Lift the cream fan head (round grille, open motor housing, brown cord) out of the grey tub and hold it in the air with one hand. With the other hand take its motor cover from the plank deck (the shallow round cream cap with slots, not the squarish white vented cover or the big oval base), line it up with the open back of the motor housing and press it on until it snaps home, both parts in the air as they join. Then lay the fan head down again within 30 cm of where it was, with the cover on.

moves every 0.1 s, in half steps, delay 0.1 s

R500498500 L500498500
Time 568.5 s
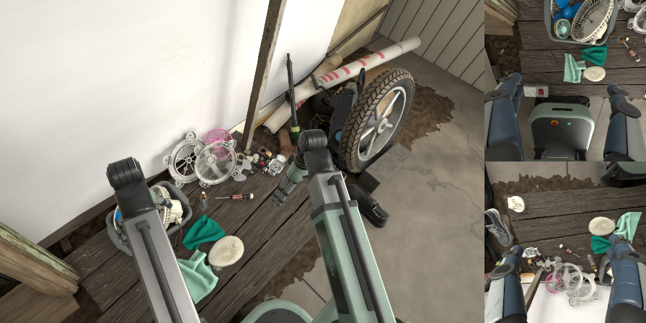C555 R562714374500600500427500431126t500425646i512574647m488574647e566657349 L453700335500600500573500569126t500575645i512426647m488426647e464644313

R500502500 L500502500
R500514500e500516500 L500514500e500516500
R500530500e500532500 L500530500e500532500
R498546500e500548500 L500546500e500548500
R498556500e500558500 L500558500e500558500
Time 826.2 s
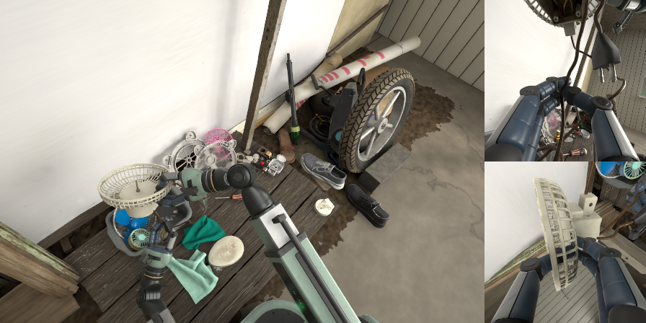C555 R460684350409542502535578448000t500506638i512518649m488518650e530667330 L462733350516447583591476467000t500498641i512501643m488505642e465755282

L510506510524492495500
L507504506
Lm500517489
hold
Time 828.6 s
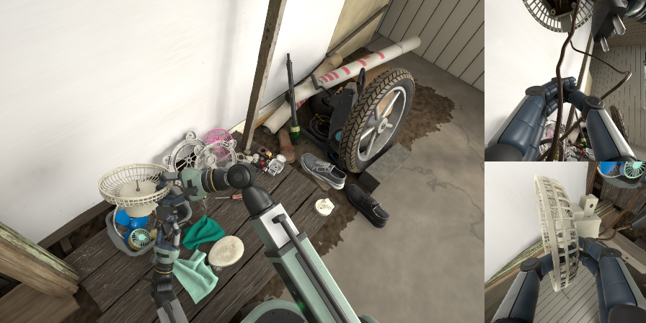C555 R460683350409541502535578448000t500507638i512518649m488517649e530667330 L464737353511436576592478468000t500489639i512508642m488509642e468763288

hold
hold
hold
hold
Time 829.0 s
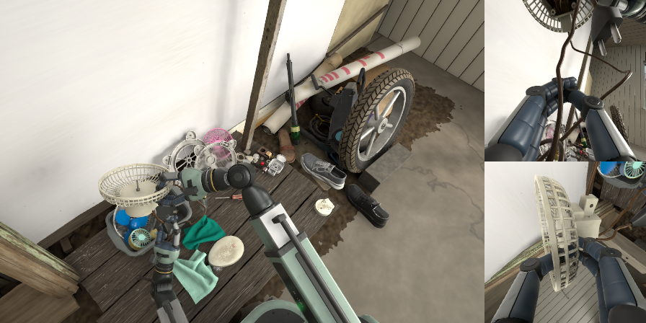C555 R460683350409541502535578448000t500507638i512518649m488517649e530667330 L464737353511436576592478468000t500489638i512509642m488510641e468763288

hold
hold
hold
hold
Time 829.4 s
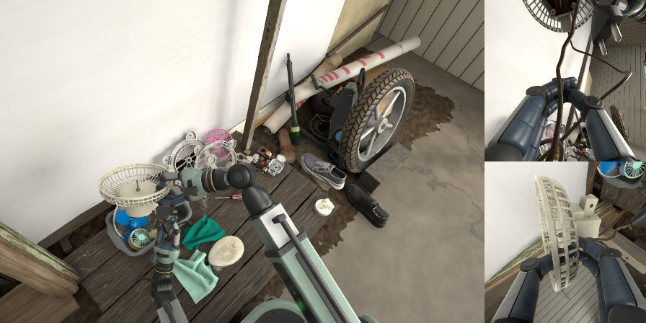C555 R460683350409541502535578448000t500507638i512518649m488517649e530667330 L464737353511436576592478468000t500489639i512509642m488510641e468763288

hold
hold
hold
hold
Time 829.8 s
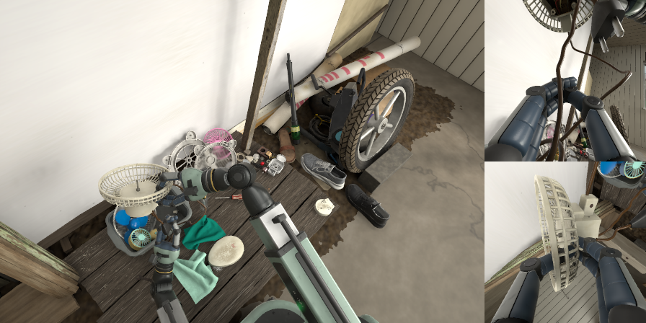C555 R460683350409541502535578448000t500507638i512518649m488517649e530667330 L464737353511436576592478468000t500489639i512509641m488510641e468763288

hold
hold
hold
hold
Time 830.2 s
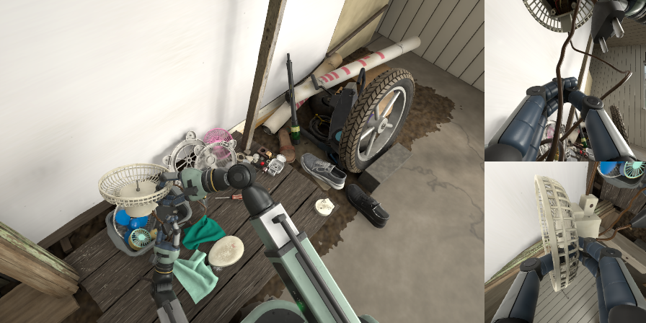C555 R460683350409541502535578448000t500507638i512518649m488517649e530667330 L464737353511436576592478468000t500489638i512509641m488510641e468763288

hold
hold
hold
hold
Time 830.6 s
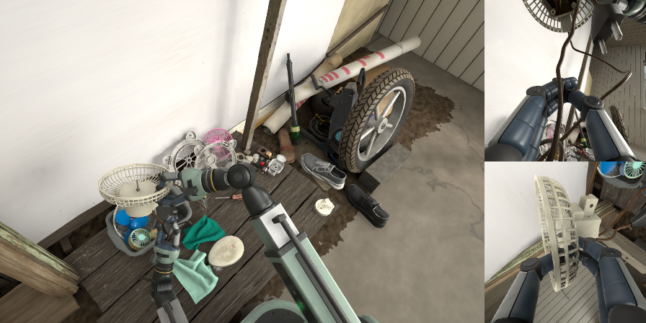C555 R460683350409541502535578448000t500507638i512518649m488517649e530667330 L464737353511436576592478468000t500489638i512509641m488510641e468763288

hold
hold
hold
hold
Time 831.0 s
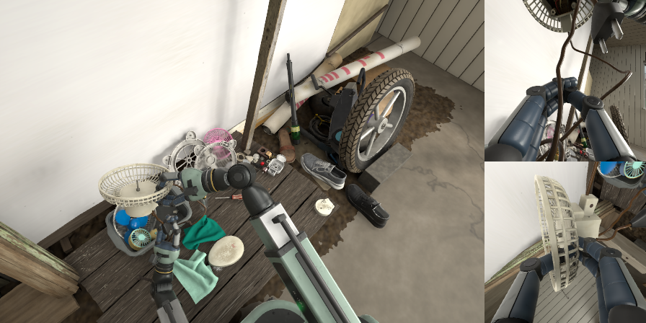C555 R460683350409541502535578448000t500507638i512518649m488517649e530667330 L464737353511436576592478468000t500489639i512509641m488510641e468763288

hold
hold
hold
Lt500483486
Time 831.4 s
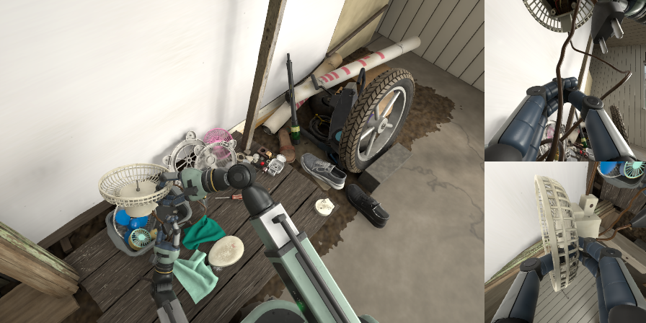C555 R460683350409541502535578448000t500507638i512518649m488517649e530667330 L464737353511436576592478468000t500489638i512510641m488510641e468763288

hold
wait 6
R499486494506500501500 L499494496495504503500
R498474489515498499500 L496490489488508506500t500482485
R498458483525494498500 L492482482477512511500
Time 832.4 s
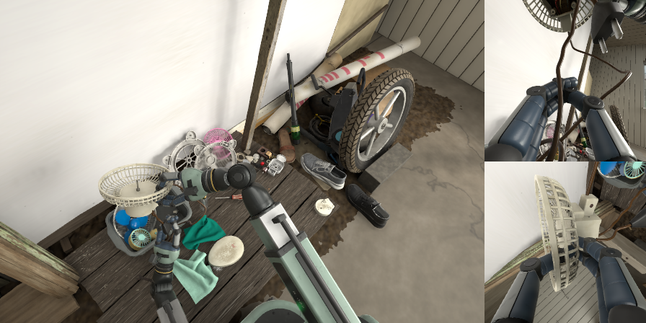C555 R460682349409542502535579450000t500507638i512518649m488518649e529665329 L464736353513438577592478467000t500489638i512510641m488510641e467761286

R497446479534492496500 L489478477470516514500t500483486
R493440476538490494500 L487474475465518517500t500483486
R494438474540490495500 L488476473465520517500
R494438474540490495500 L488476473465520517500
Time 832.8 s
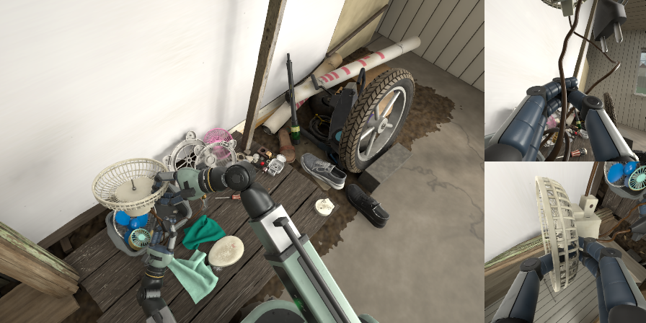C555 R459674346411545507541586469000t500507638i512518649m488518649e528656324 L462733349525454585590480462000t500489638i512510641m488510641e459749278

R496440474540492497500 L488476473465520517500
R495450478533492497500 L485474474463520516500
R497460485525494498500 L485476474465518517500
R498474491515496499500 L488478479470516514500
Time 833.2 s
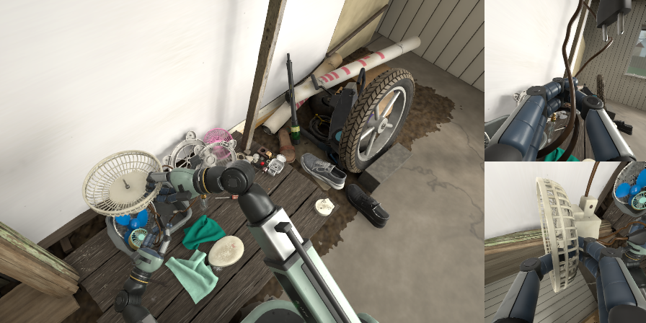C555 R458665342412546512545589491000t500507638i512518649m488518649e526649318 L460730344540477589587480455000t500488639i512510641m488510641e451734272

L493484484477512511500
L496490491486508507500
L499494496t500482485
hold
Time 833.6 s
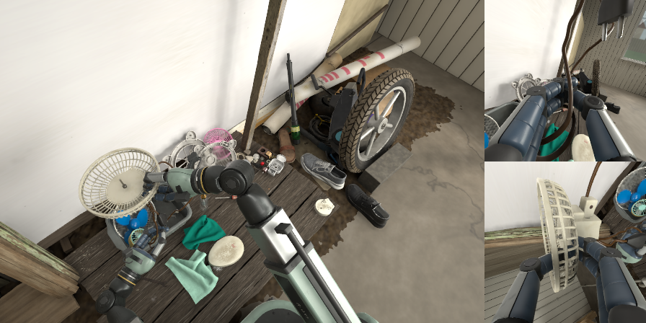C555 R458663341412546513546589495000t500507638i512518649m488518649e526648318 L459728341547491588585479452000t500489638i512510641m488510641e447727271

Lt500483486
Lt500483486
hold
hold
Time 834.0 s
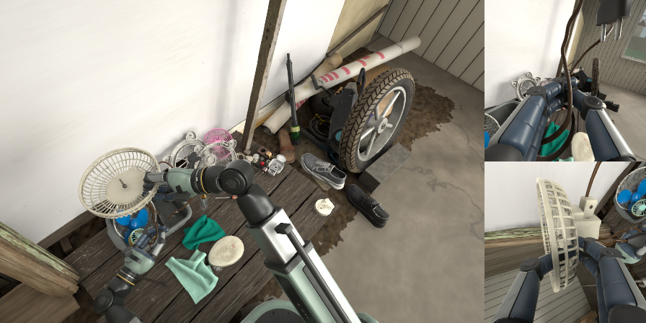C555 R458663341412546513546589495000t500507638i512518649m488518649e526648318 L459728341547491588585479452000t500489638i512510641m488510641e447727271

hold
hold
hold
hold
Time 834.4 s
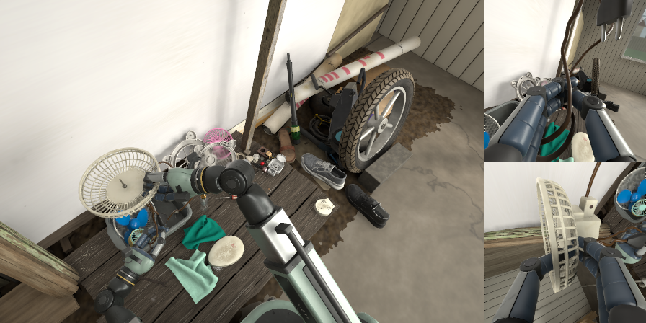C555 R458663341412546513546589495000t500507638i512518649m488518649e526648318 L459728341547491588585479452000t500488639i512510641m488510641e447727271

hold
hold
Lt500482485
hold
Lt500483486
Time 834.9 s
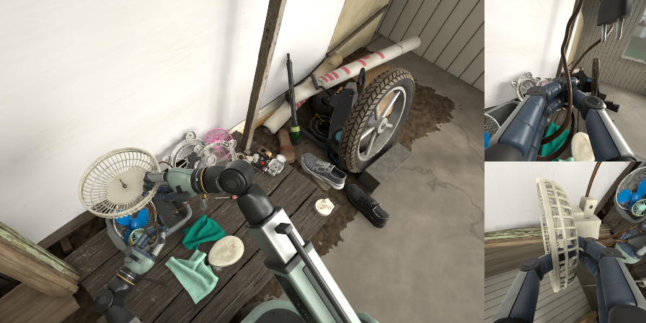C555 R458663341412546513546589495000t500507638i512518649m488518649e526648318 L459728341547491588585479452000t500488638i512510641m488510641e447727271

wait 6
Lt500483485
hold
hold
hold
hold
Lt500487490i500510493m500510493
Lt500503499i500491501m500491501
Lt500527507i500473505m500477505
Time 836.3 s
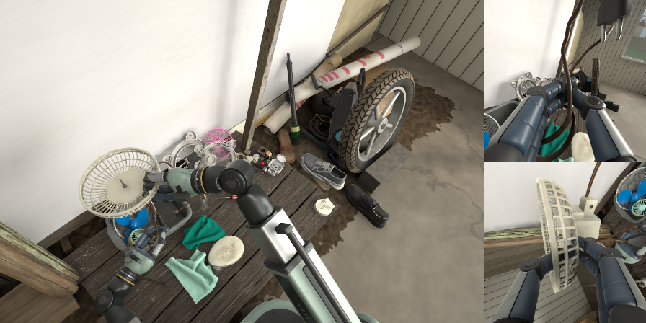C555 R458663341412546513546589495000t500507638i512518649m488518649e526648318 L459728341547491588585479452000t500489638i512508641m488509641e447727271

Lt500535508i500469505m500471505
hold
Lt500528509i500474506m500474506
Lt500518504i500485503m500481504
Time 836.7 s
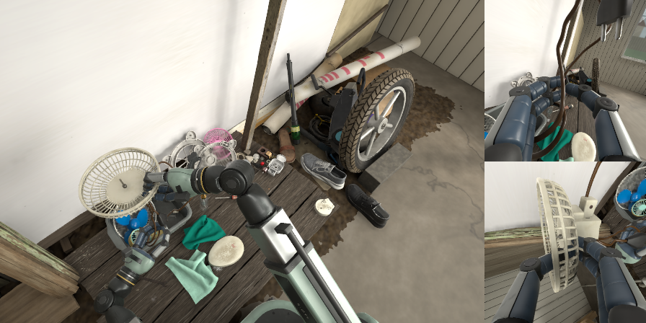C555 R458663341412546513546589495000t500507638i512518649m488518649e526648318 L459728341547491588585479452019t500519646i512481646m488484645e447727271

Lt500506499
Lt500503499
hold
Lt500501500
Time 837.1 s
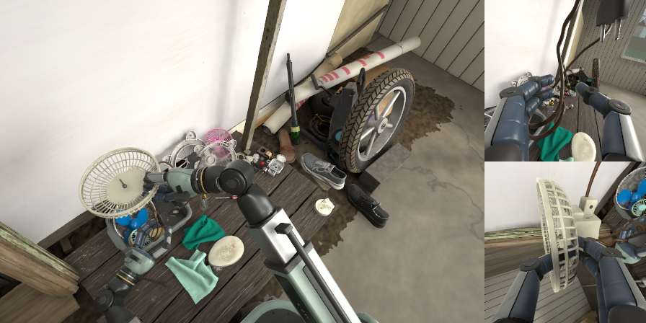C555 R458663341412546513546589495000t500507638i512518649m488518649e526648318 L459728341547491588585479452033t500525645i512475647m488476647e447727271

hold
hold
hold
hold
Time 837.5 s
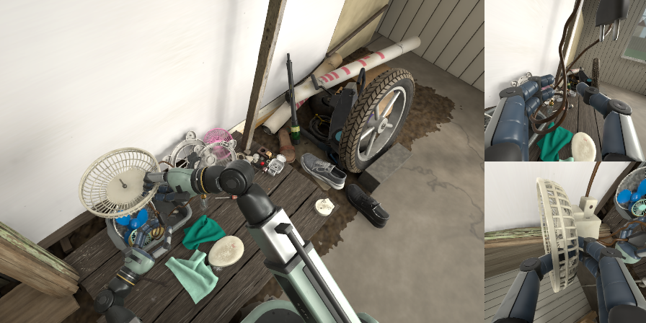C555 R458663341412546513546589495000t500507638i512518649m488518649e526648318 L459728341547491588585479452033t500526645i512475647m488475647e447727271

hold
hold
hold
L499498498
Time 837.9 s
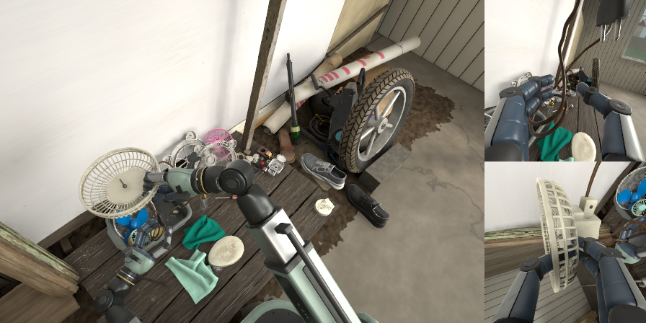C555 R458663341412546513546589495000t500507638i512518649m488518649e526648318 L459728341547491588585479452033t500526645i512475647m488475647e447727271

L496496493
L491494486
L488490481
L488490481
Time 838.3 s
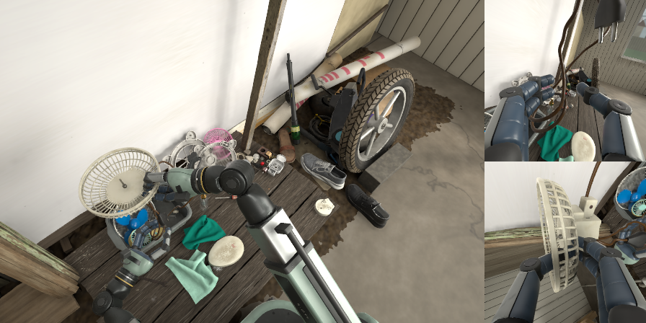C555 R458663341412546513546589495000t500507638i512518649m488518649e526648318 L458727339547491588585479452033t500526645i512475647m488475647e446726269

L490492483
L493494488
hold
hold
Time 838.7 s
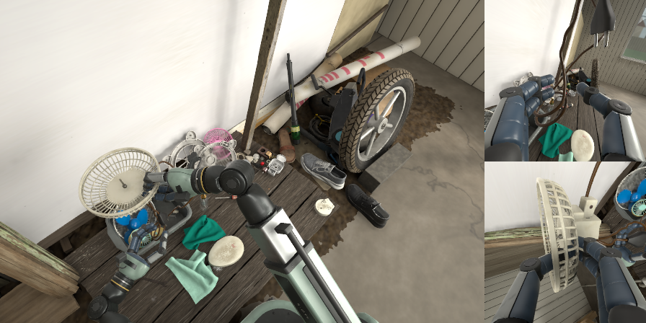C555 R458663341412546513546589495000t500507638i512518649m488518649e526648318 L456726337547491588585479452033t500526645i512475647m488475647e445726267

hold
hold
hold
hold
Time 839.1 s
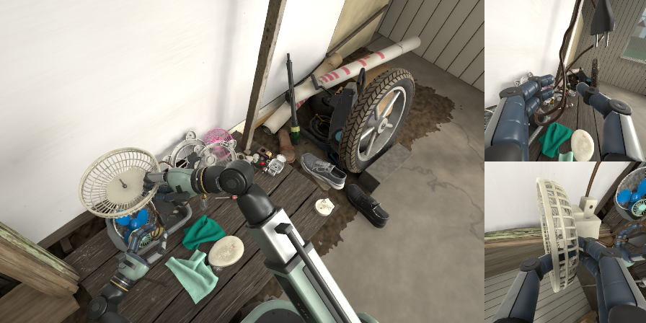C555 R458663341412546513546589495000t500507638i512518649m488518649e526648318 L456726337547491588585479452033t500526645i512475647m488475647e445726267

L501494502494500499500t500495500i500505500m500505500
L501488506488502499500
L500480510478504497500t500497499i500503499m500503499
L497476514470504497500t500486495i500511496m500511496
L498474518466504496500t500495499i500504499m500504499
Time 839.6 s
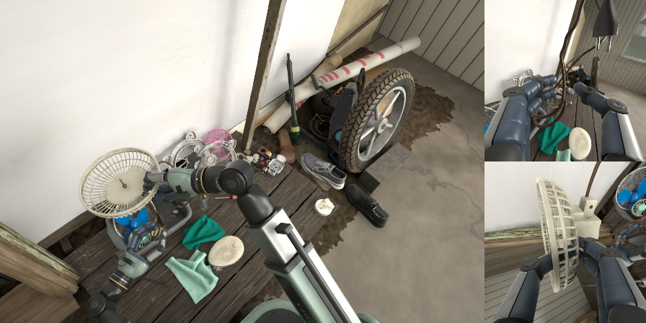C555 R458663341412546513546589495000t500507638i512518649m488518649e526648318 L456724338549499587584474453024t500521645i512480646m488480646e444719269

L500476518468504497500t500489497i500509498m500509498
L503482521476504497500t500507503i500495502m500495502
L507490522484502498500
L510496519i500494502
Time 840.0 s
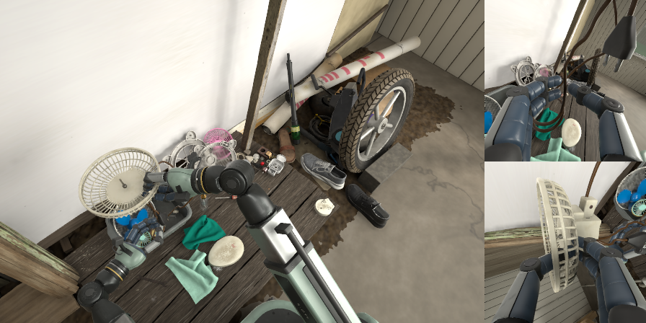C555 R458663341412546513546589495000t500507638i512518649m488518649e526648318 L456721342551513585582464456014t500516644i512484645m488484645e443710273

L509498514
L506498508
hold
hold
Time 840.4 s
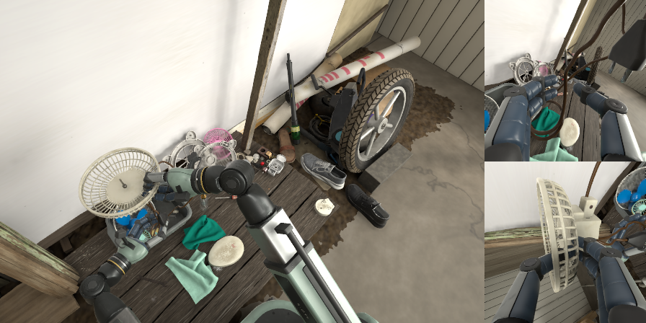C555 R458663341412546513546589495000t500507638i512518649m488518649e526648318 L458721344551515585582463457023t500521646i512480646m488480646e444710275

hold
Lt500495500i500505500m500504500
hold
L500498500t500495500i500505500m500504500
Lt500495500i500505500m500504500
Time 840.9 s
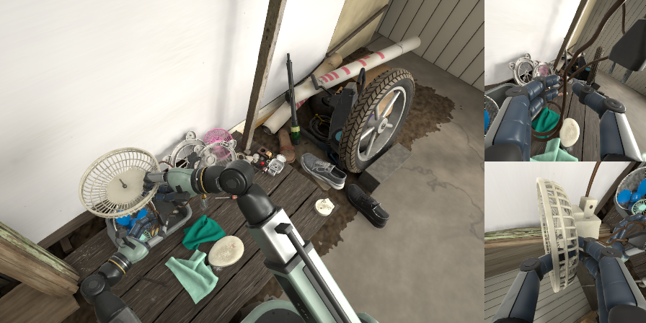C555 R458663341412546513546589495000t500507638i512518649m488518649e526648318 L458721344551515585582463457016t500517646i512484647m488483646e444710275

Lt500495500i500505500m500504500
Lt500495500i500505500m500504500
Lt500495500i500505500m500504500
Lt500495500i500505500m500504500
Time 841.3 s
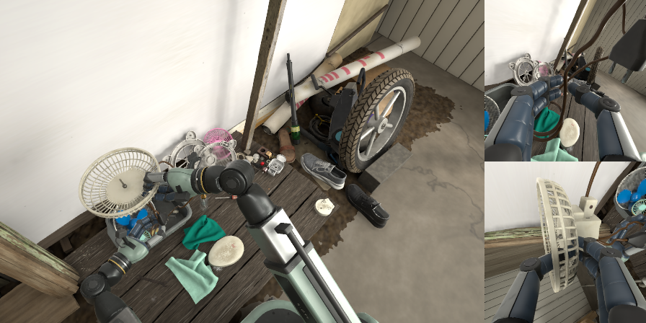C555 R458663341412546513546589495000t500507638i512518649m488518649e526648318 L458721344551515585582463457005t500511646i512490647m488488646e444710275

Lt500495500i500505500m500505500
Li500504500m500505500
Lt500495500i500505500m500505500
Lt500495500i500506500m500505500
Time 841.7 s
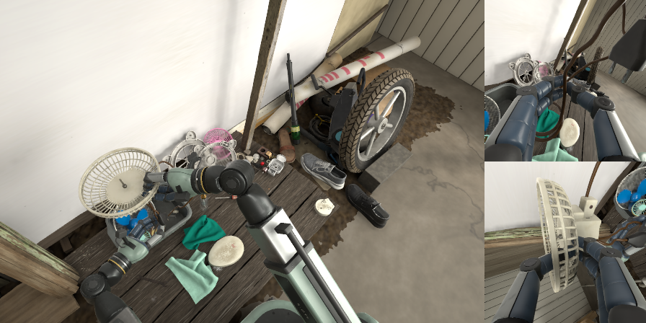C555 R458663341412546513546589495000t500507638i512518649m488518649e526648318 L458721344551515585582463457000t500506646i512495647m488493647e444710275

Lm500505500
Lm500506500
Lt500484492i500513494m500511495
Lt500472482i500524487m500521488
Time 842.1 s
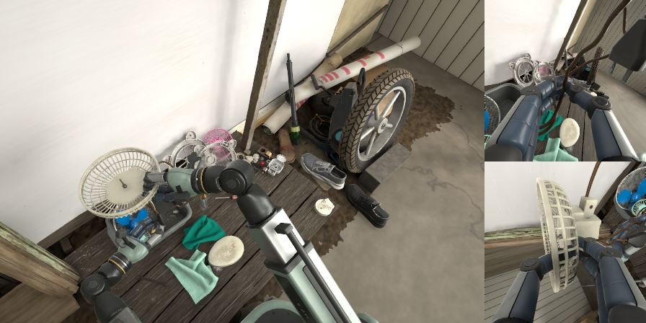C555 R458663341412546513546589495000t500507638i512518649m488518649e526648318 L458721344551515585582463457000t500504647i512496648m488497647e444710275

Lt500464472i500531479m500527482
Lt500468474i500529480m500525483
Lt500470476m500523485
Li500527483
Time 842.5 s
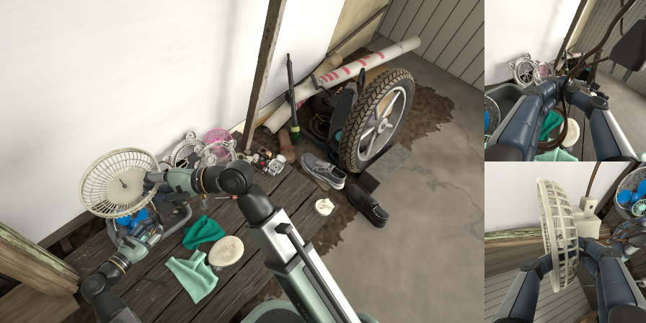C555 R458663341412546513546589495000t500507638i512518649m488518649e526648318 L458721344551515585582463457000t500497643i512500646m488502644e444710275

hold
hold
hold
Rt500522481i500467484
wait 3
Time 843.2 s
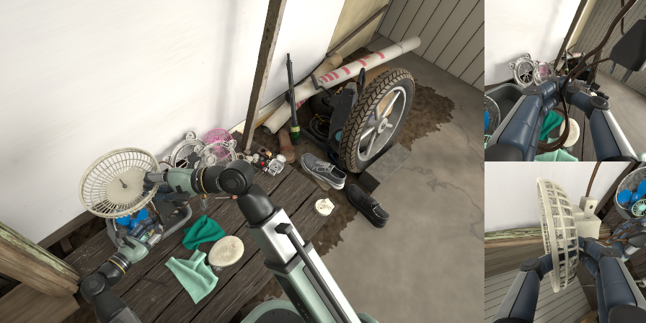C555 R458663341412546513546589495000t500507638i512518649m488518649e526648318 L458721344551515585582463457000t500497643i512501646m488503644e444710275

hold
hold
hold
hold
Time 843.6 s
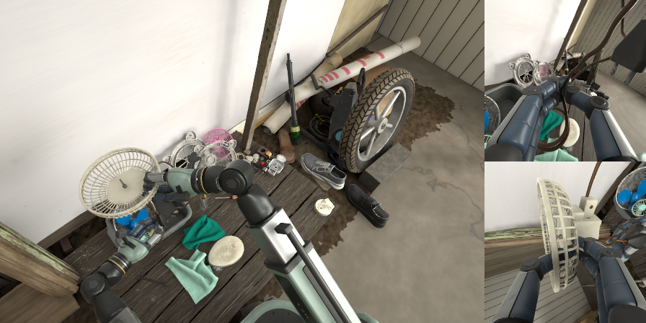C555 R458663341412546513546589495000t500507638i512518649m488518649e526648318 L458721344551515585582463457000t500497643i512501646m488503644e444710275

hold
hold
hold
L502498499497500493500
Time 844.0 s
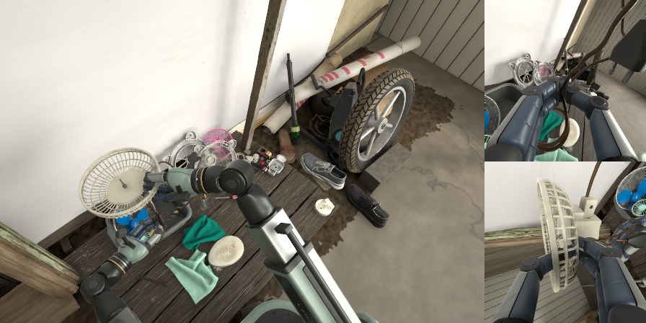C555 R458663341412546513546589495000t500507638i512518649m488518649e526648318 L458721344551515585582463457000t500497643i512501646m488503644e444710275

L503498497495500485500
L504500493492500473500
L504500491490498465500
L507500489489498460500
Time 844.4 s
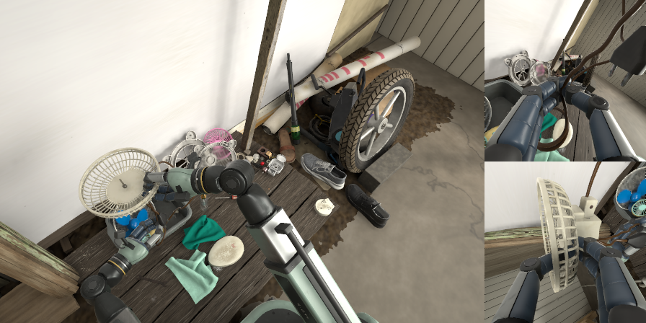C555 R458663341412546513546589495000t500507638i512518649m488518649e526648318 L458721343552512584576450459000t500497643i512501646m488503644e444712274

L507500489489496458500
L507500489487496458500
L507500487487498458500
L509500490487498458500
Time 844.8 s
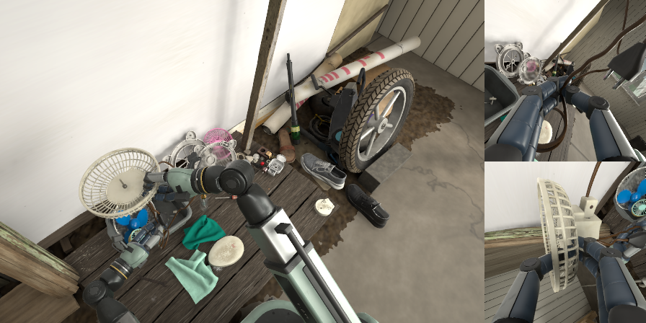C555 R458663341412546513546589495000t500507638i512518649m488518649e526648318 L459722341553504585561429466000t500497643i512501645m488503644e445715272

L507500489487498460500i500526483
R502494499501500502500 L506498493485498460500
L503498495482500461500
L503496497480500461500
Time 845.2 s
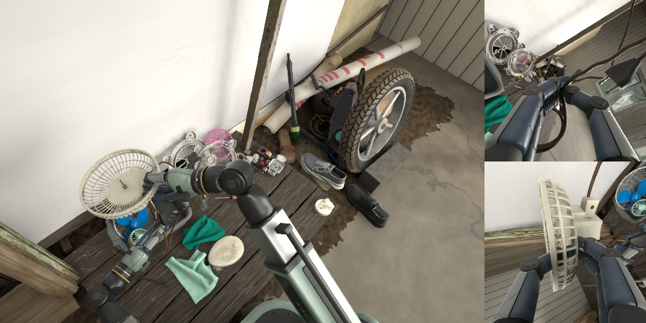C555 R458663341412546513546589495000t500506639i512519649m488518649e526648318 L460721340552499585541413474000t500497643i512501645m488503644e446718271

L502496499480500463500
L502494499480500463500
L500494500480500463500
L500494500478502462500
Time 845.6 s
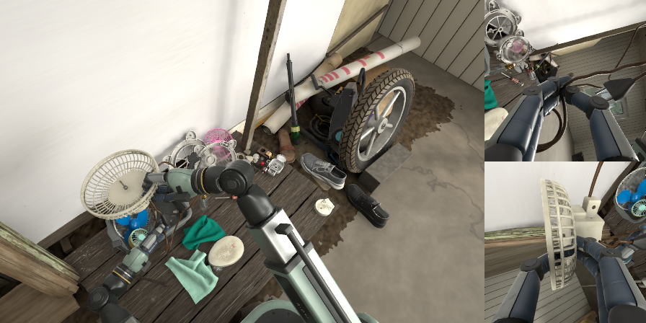C555 R458663341412546513546589495000t500506639i512519649m488518649e526648318 L461720340552497586519403485000t500497643i512502645m488503644e447718270

L500494500478502462500
L502494499478502462500t500472478
L502494499480500463500
L502494499480500463500
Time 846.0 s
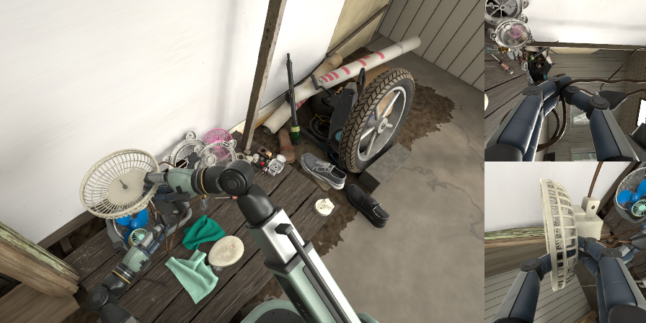C555 R458663341412546513546589495000t500507638i512519649m488518649e526648318 L461719340552497585496400499000t500497643i512502645m488503644e447718270

L500494500480500461500
L500494500480502461500
L500492500480502461500
L500492500480502463500
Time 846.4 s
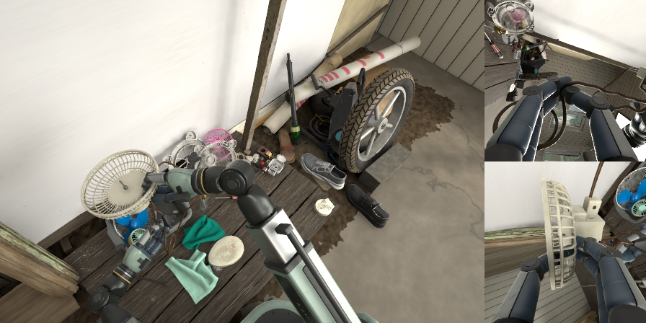C555 R458663341412546513546589495000t500506639i512519649m488518649e526648318 L461719340551495586472405511000t500497643i512502645m488503644e447718270

L498490500480502463500
L498490500480502461500
L498490500480502461500
L500490500480504461500
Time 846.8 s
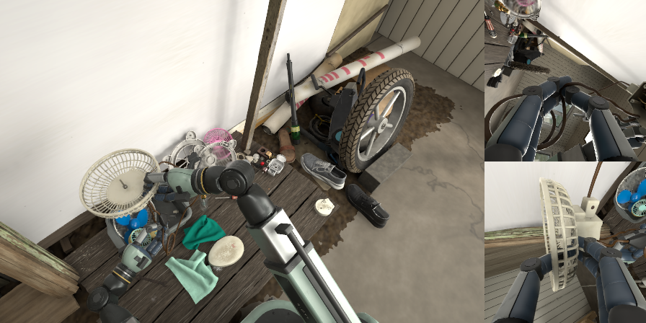C555 R458663341412546513546589495000t500507638i512519649m488518649e526648318 L461717340551493586450416523000t500497642i512502645m488503644e447717270

L500490500480504463500
L500492500480502463500
L500492500480502463500
L498490500482502461500
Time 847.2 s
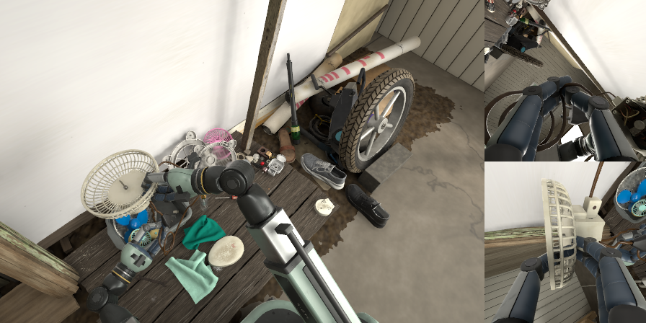C555 R458663341412546513546589495000t500505639i512519649m488517649e526648318 L461716340551492586433434533000t500496642i512502645m488503644e447717270

L498488500482504461500
Rt500524478i500467484 L498488500482504461500
L498488500482504461500
L498486500485504460500
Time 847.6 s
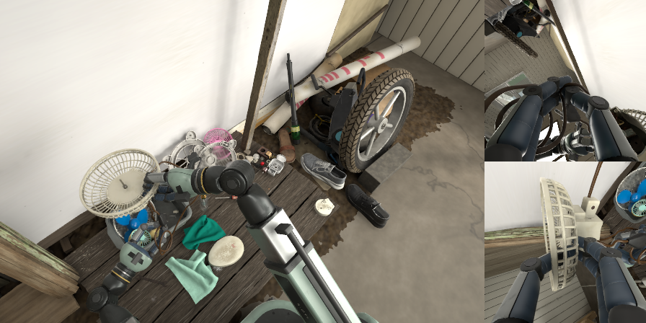C555 R458663341412546513546589495000t500507638i512519649m488518649e526648318 L460714340550489586420457541000t500496642i512502645m488503644e447717270

L498486500485504460500
Rt500521480i500466484 L498486500485504460500
L498488501484504461500
L498488501485504468500
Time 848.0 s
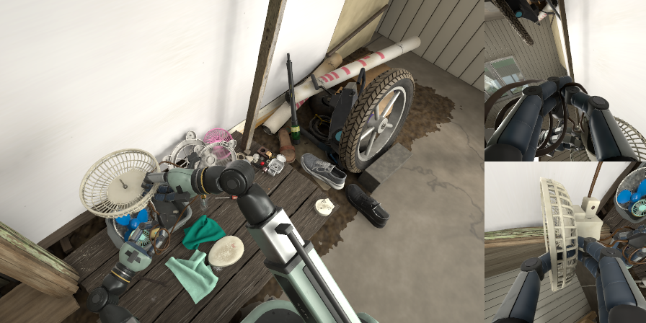C555 R458663341412546513546589495000t500505639i512518649m488517649e526648318 L460712340549485586413482546000t500496642i512502645m488503644e447717270

L500490500489504475500
Rt500524480i500468485m500468484
L500496500497500493500
Rt500522480i500466484m500467483
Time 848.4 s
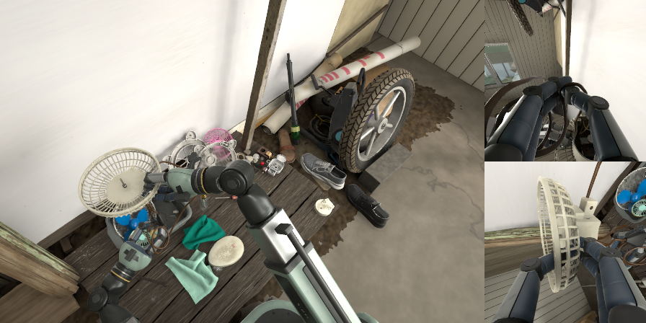C555 R458663341412546513546589495000t500507638i512519649m488517649e526648318 L460711340549484586413494548000t500496642i512502645m488503644e448717270

hold
hold
hold
hold
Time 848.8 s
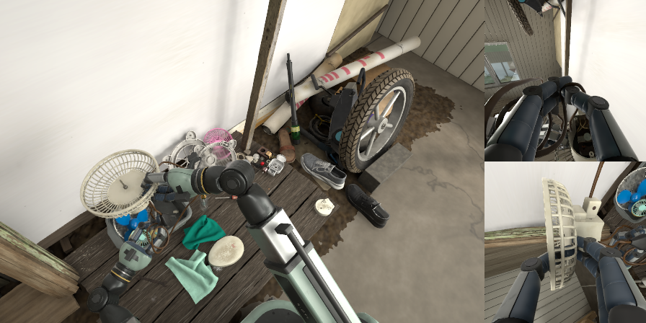C555 R458663341412546513546589495000t500505639i512518649m488517649e526648318 L460711340548484586413495548000t500496642i512502645m488503644e448717270

hold
hold
hold
hold
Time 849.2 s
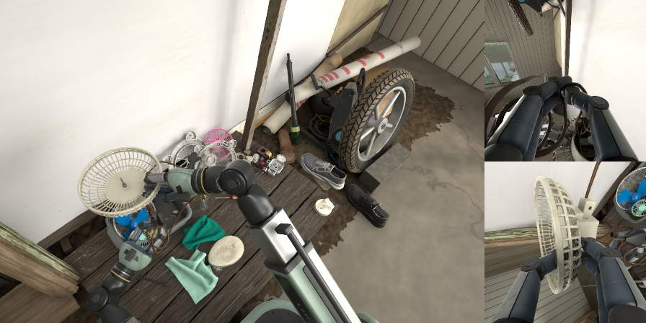C555 R458663341412546513546589495000t500508638i512519650m488517649e526648318 L459711340548484586413495548000t500496642i512502645m488503644e448717270

hold
hold
hold
hold
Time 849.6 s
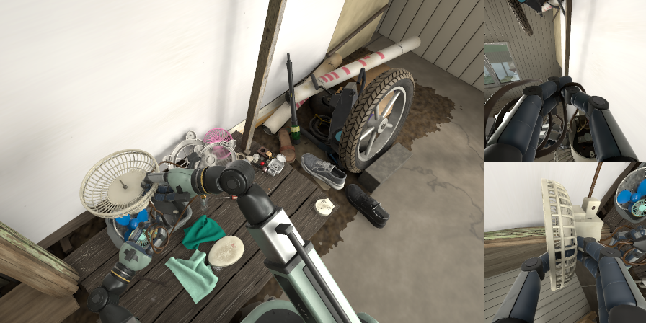C555 R458663341412546513546589495000t500506639i512519649m488517649e526648318 L459711340548484586413495548000t500496642i512502645m488503644e448717270

hold
hold
hold
hold
